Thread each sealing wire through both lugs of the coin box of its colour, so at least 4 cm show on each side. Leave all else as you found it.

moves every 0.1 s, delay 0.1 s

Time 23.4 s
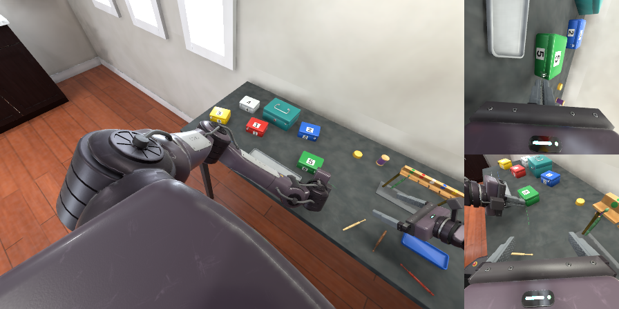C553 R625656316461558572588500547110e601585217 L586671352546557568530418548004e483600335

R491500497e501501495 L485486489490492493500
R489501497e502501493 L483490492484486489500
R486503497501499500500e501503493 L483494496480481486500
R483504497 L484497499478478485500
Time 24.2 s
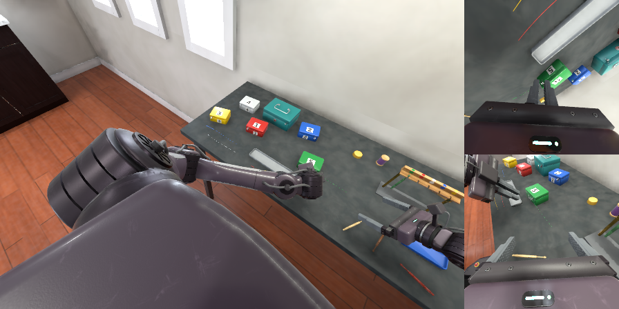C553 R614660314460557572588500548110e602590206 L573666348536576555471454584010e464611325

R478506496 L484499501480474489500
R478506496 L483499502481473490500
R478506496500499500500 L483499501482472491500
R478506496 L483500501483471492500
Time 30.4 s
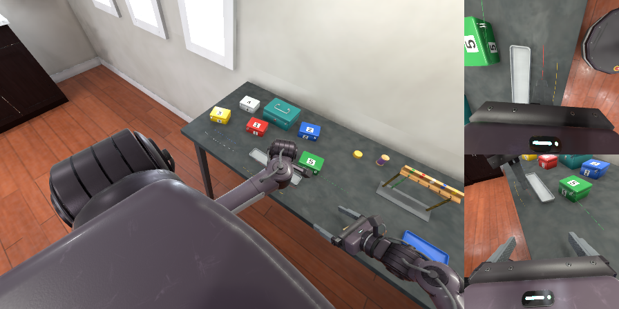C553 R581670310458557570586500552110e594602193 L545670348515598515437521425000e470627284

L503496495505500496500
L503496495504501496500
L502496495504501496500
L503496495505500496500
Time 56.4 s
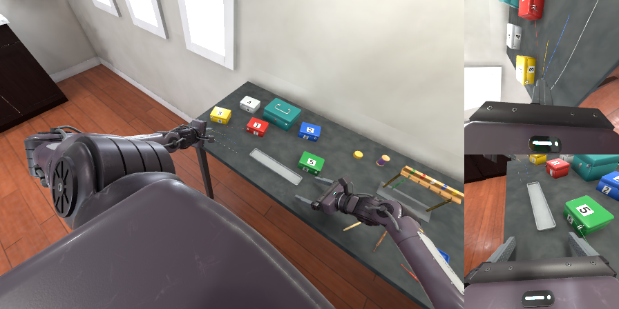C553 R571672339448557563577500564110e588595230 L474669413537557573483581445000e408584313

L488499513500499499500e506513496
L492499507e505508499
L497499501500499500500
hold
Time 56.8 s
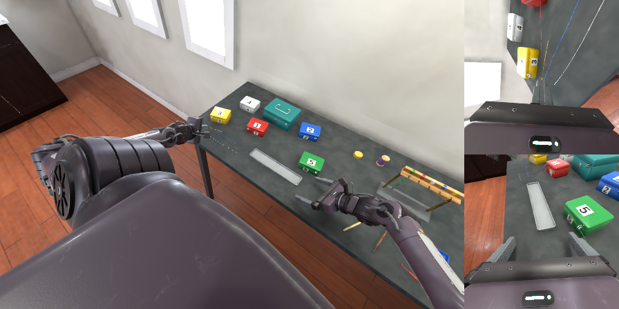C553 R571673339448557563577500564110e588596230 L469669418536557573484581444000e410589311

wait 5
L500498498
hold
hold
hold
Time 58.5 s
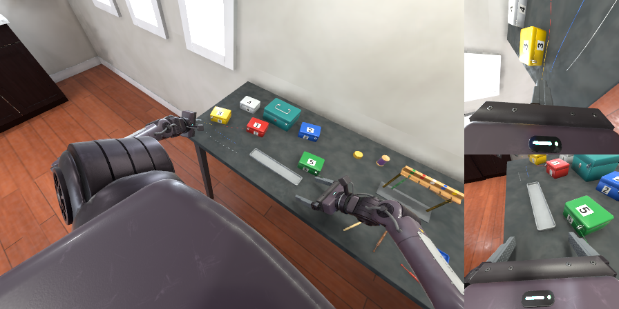C553 R571672339448557563577500564110e588596230 L461670428535557574485581444000e415596311

L487500513500499500500
L488499513500498500500
L488500512
L489500512
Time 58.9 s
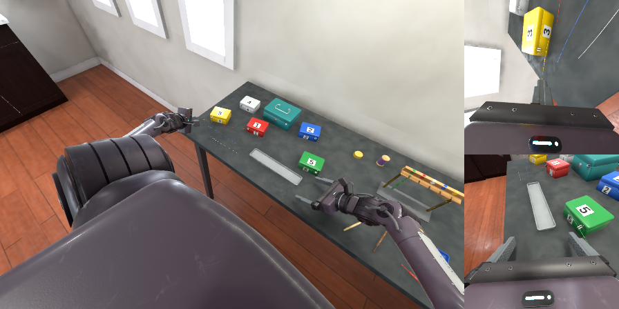C553 R571672339448557563577500564110e588596230 L455671435533557575487581443000e420598315

L489500512500499500500
L490500512
L492500511500499500500
L495501509
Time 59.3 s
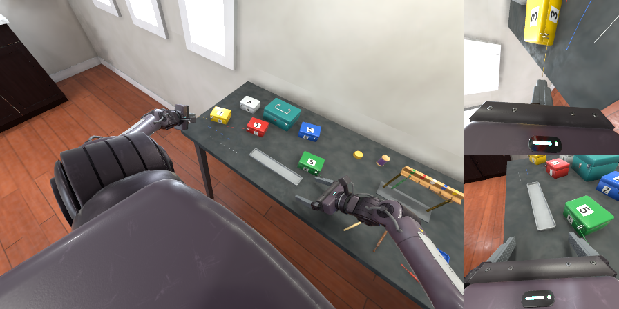C553 R571672339448557563577500564110e588596230 L451671441533557575488581443000e423598319

L498502507500499499500
L502502505
L505501502
L506500498
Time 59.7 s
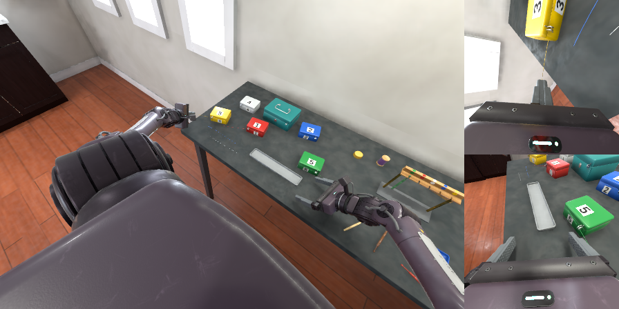C553 R571672339448557563577500564110e588596230 L451673444533557575489581443000e428598323

hold
hold
hold
hold
L501498497
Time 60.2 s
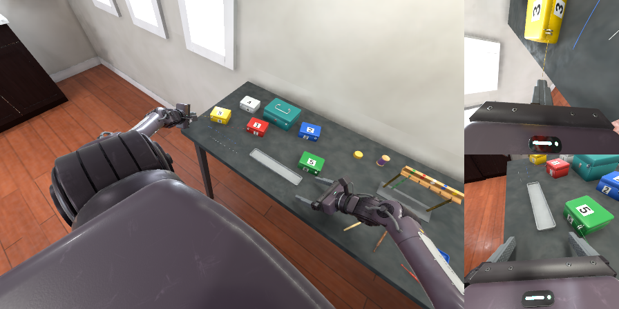C553 R571672339448557563577500564110e588596230 L452673444533557575489581443000e428598323

L502498496
L503498496
L504498497
L504499496
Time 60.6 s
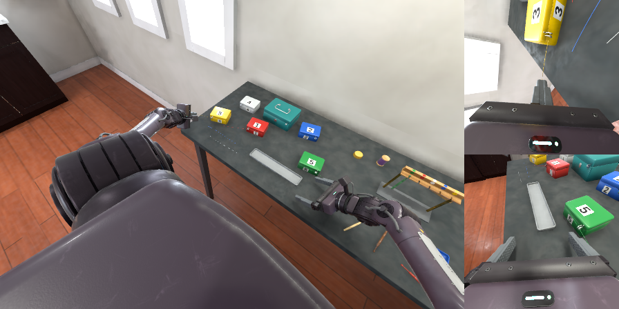C553 R571672339448557563577500564110e588596230 L453673444533557575489581443000e428599323

L504499496
L504498496
L504498497
L503499497
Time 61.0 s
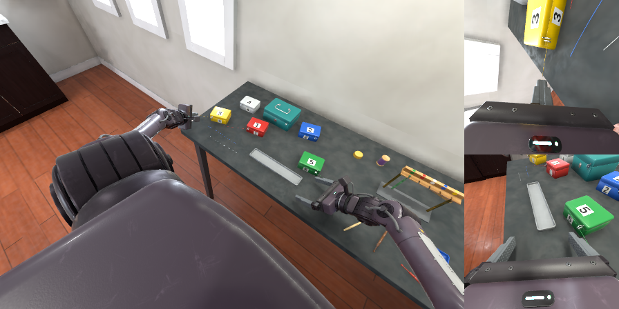C553 R571672339448557563577500564110e588596230 L455673443533557575489581443000e428599322

L503498497
hold
L501498498
hold
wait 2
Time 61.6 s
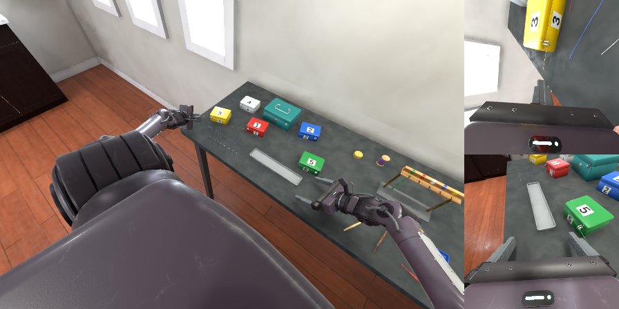C553 R571672339448557563577500564110e588596230 L456673442533557575489581443000e428600321

L503497497501500501500
L507497496
L512497494501501502500
L516497493501501503500
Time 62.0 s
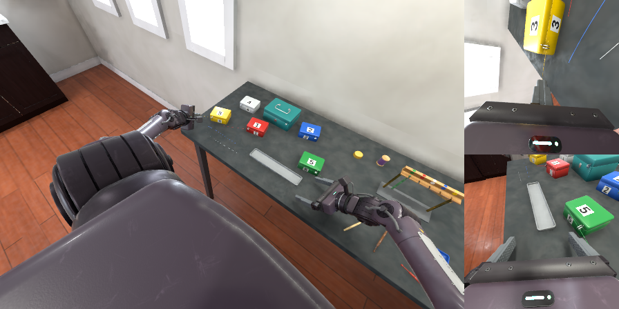C553 R571672339448557563577500564110e588596230 L458673442532557576488582443000e427600321

L518498491501501503500
L519497491502500503500e501502498
L517497492502500503500e501502499
L514497493501500503500
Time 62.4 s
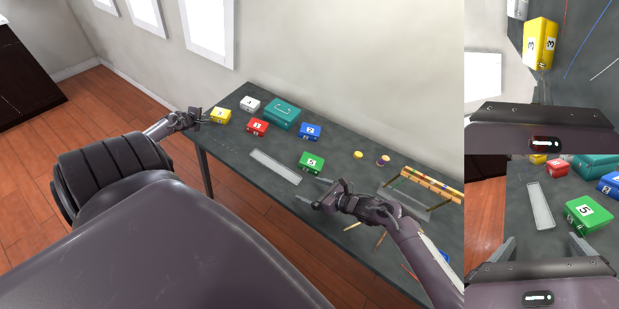C553 R571673339448557563577500564110e588596230 L467672439530557577483582446000e426602318

L510499494
L506498496501500501510
L503498498501500501507
L501499498
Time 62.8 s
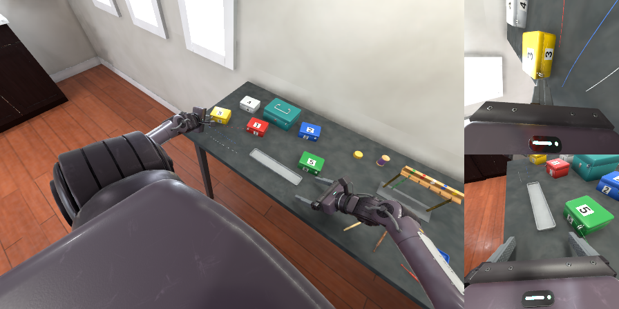C553 R571672339448557563577500564110e588596230 L470672437528557577481582446000e427602317

hold
hold
hold
hold
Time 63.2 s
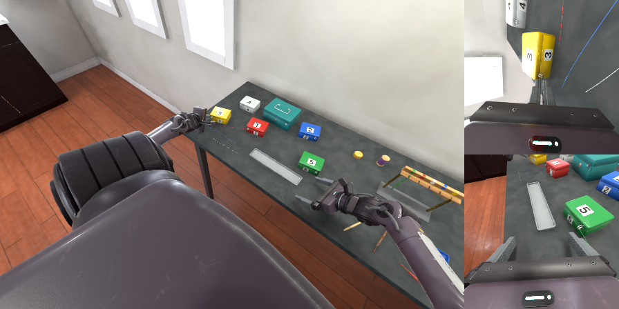C553 R571672339448557563577500564110e588596230 L470672437528557577481582446004e427602317

hold
hold
hold
hold
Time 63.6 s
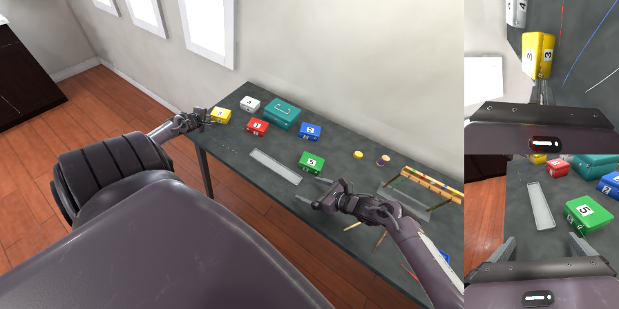C553 R571672339448557563577500564110e588596230 L470672437528557577481582446004e427602317

hold
R499497499 L498494494
R499496500500501500500 L497490490
Re501497502 L497492492
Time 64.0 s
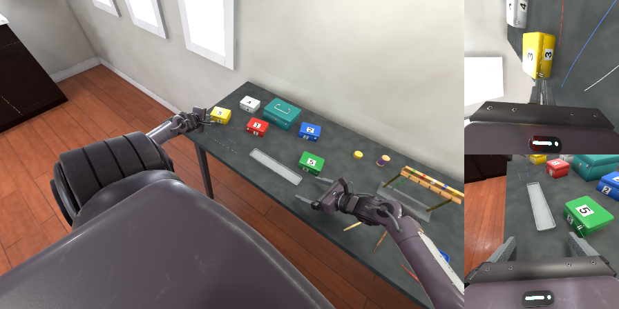C553 R571672339448557563577500563110e588596229 L469671435528557577481582446004e424602315

Re504494502
Re505492503
Re504491503 L500499499500500500506
R499497500500502500500 L500495493497498497500
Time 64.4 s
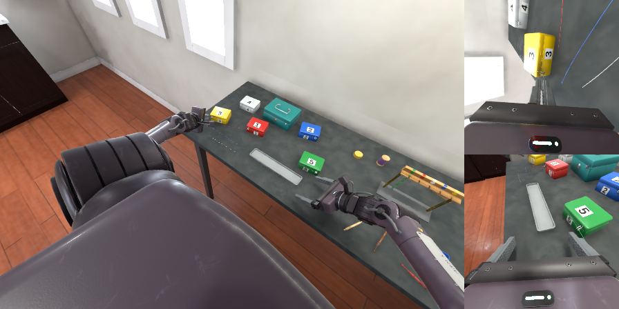C553 R571672339448557564578500563110e590593229 L469670435528557577481582446004e424601315

R498494502499504499500 L499489485493493493500
R497490504499507499500 L500487482489488488500e503512484
R498487506499509499500 L501491484484483483500e520526483
R498487509499510499500 L504495486481479481500e535533487
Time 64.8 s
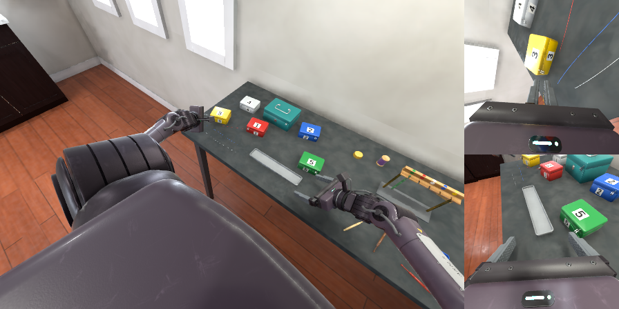C553 R570669341454559567582500557110e592593227 L469667430526563573500576434010e422604310

R498487512499510500500 L506498488481477481500e544532491
R497488514499511500500 L506498488482476482500e551528494
R495489514499511499500 L506499487482475483500e557523498
R495489514499511499500 L506499487482475484500e559518501
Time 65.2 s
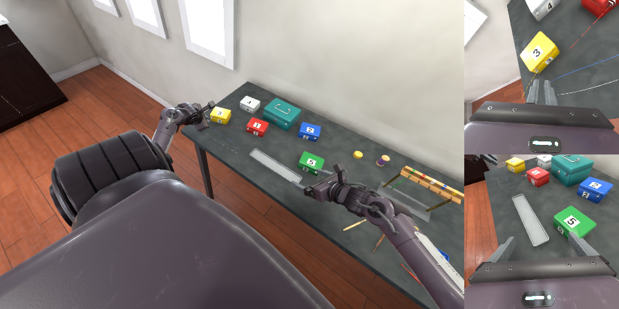C553 R569664347466560572590500543110e592594226 L471666425522576562544549425010e440617304

R496490514500511499500 L506498487482474485500e559511503
R496491515500512500500 L506498487483472487500e555505503
R496491516500512500500 L507499487483471488500e545500503
R496494516500511500500 L506499488483471489500e534497505
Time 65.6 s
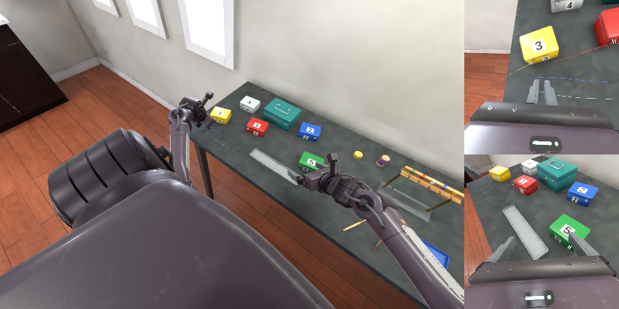C553 R567660355481561577597500524110e588596229 L474666419517587546583513445010e469623304

R495494516501511500500 L505498488484470491500e523496506
R495494516501511499500 L505498488485469492500e513496507
R496495516501511499500 L505498488485469493500e505495510
R496497516501511500500 L505499487485468495500e500494514
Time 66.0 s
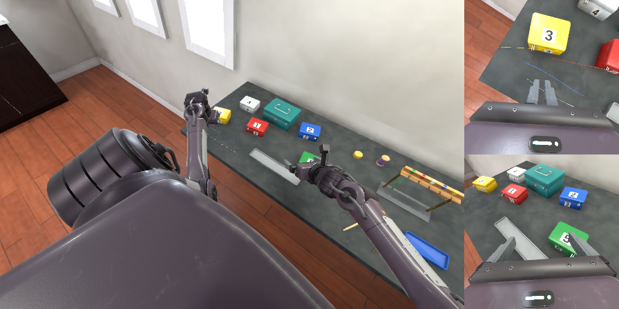C553 R566658362492561579599499510110e584597233 L476666414513594533598493481010e477622305

R496499516501511500500 L506499488486468496500e498493517
R496501515502511500500 L506501488487468497500e496491520
R496502513502510500500 L505501488487468499500e496489524
R497503510502508499500 L504502488487468500500e497486527
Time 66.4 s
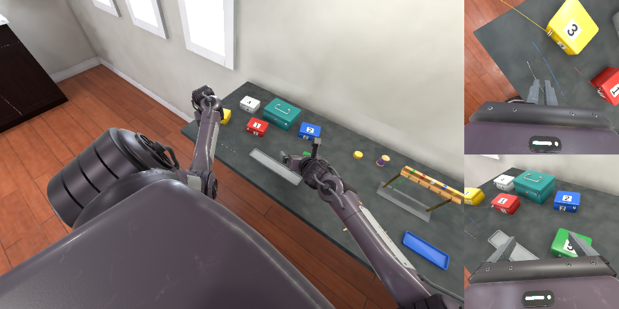C553 R564659371506559580600500492110e574598241 L479667409506599515592489537010e476618313

R498504508501507499500e483495516 L504503489488470501500e501483528
R498504506501506500500 L503503491490474502500e506481528
R499502505502505500500 L501504493493478502500e510481525
R499502502501503500500 L500505495495486502500e512485517
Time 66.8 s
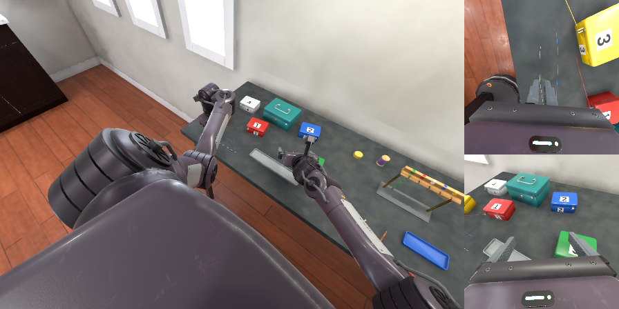C553 R563661374513558580599500484110e569597245 L481669406501600503572497569010e476613321

R499500500500502500500 L501506496497494501500
L500504497
R499499498 L500501498
hold
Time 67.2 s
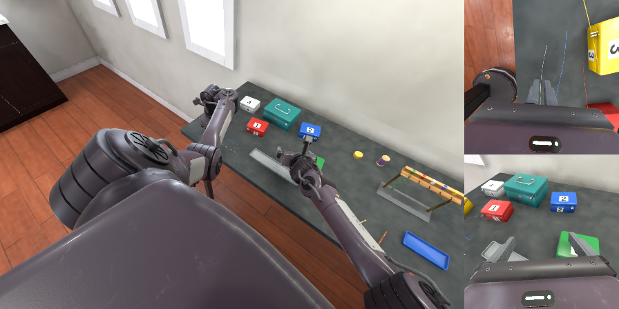C553 R563661375516558580598500481110e566597246 L481671405500600499566500576010e479609325

hold
hold
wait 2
R501498497 L499498497
hold
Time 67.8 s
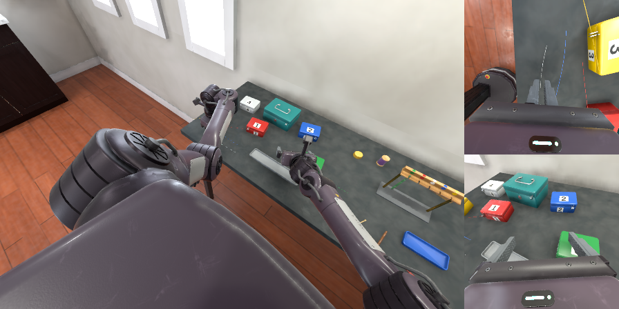C553 R563661375516558580598500481110e566597246 L481671405500600499566500575010e479610325

hold
R499498498501500500500
hold
L500499498
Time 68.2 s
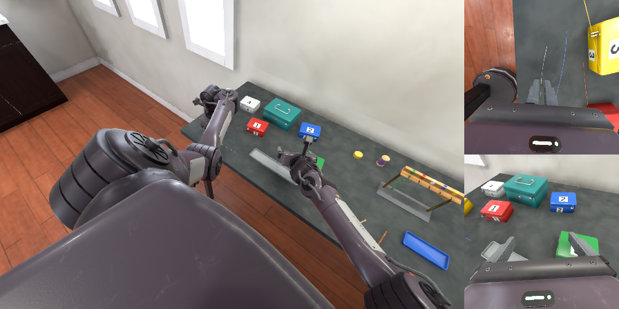C553 R563661375516557581598500481110e566597246 L480671405500600499566500575010e479610325

L500504498
L500509497
L501514497501500500500e515496501
L501515497e517494502
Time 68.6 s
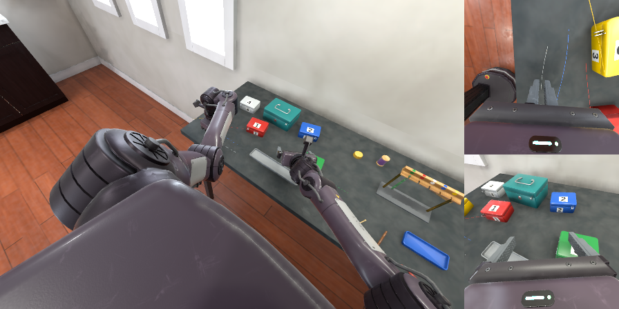C553 R563661375516557581598500481110e566597246 L480675405500600500566500576010e481610325

L501512497e512494503
L500506498e507495503
L500502498
hold
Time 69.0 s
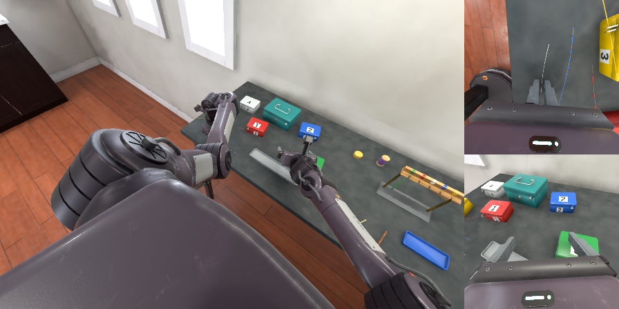C553 R563661375516557581598500481110e566597246 L481680404500600500566500575010e486608325

hold
L499499498500500500497
hold
hold
hold
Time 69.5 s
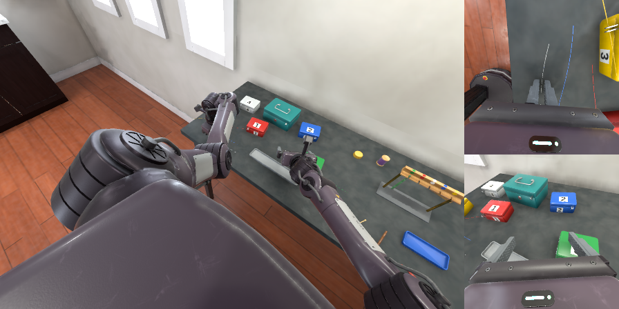C553 R563661375516557581598500481110e566597246 L481680405500600500566500575010e486608325

hold
L500499498500499500497
hold
hold
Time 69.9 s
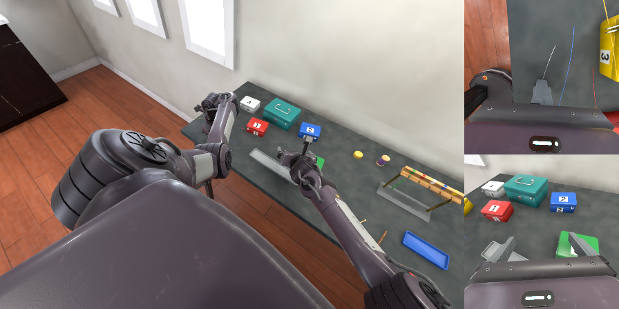C553 R563661375516557581598500481110e566597246 L481680405500600500565500576000e486608325

hold
L500499499e508491507
Le514484512
Le515482513
Le514482512
